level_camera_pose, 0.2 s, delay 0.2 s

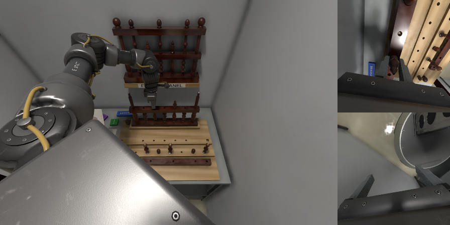R 206 987 -296, -1 100 2, -77 -2 64, 110. L -92 609 575, 0 100 0, 1 0 -100, 25. Base. Head 39 50. Camera 1609, 0 76 64, 100 0 0
R552747176499600502423498564110 L477652394500600500501500400025 B500500500 E500500

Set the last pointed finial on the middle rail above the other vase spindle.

L476656394500600500501500400000
